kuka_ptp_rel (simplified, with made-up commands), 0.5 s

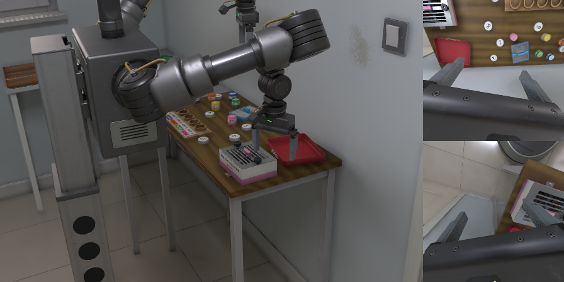R joints 110 19 -119 118 -61 7 151, 453 -148 924, 0 0 -100, -57 82 0, 110. L joints 135 25 -132 90 -72 40 135, 556 288 1133, 0 2 -100, 18 98 2, 110. Torso joints 719. Base. Camera -133 -1324 1592, 29 86 -43, 94 -34 -5

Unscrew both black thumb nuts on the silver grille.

R: PTP_REL {A1 0.87, A2 -0.35, A3 -1.26, A4 0.11, A5 1.32, A6 0.30, A7 0.17}
L: PTP_REL {A1 -3.75, A2 -2.38, A3 2.30, A4 4.74, A5 2.27, A6 -5.50, A7 -26.88}
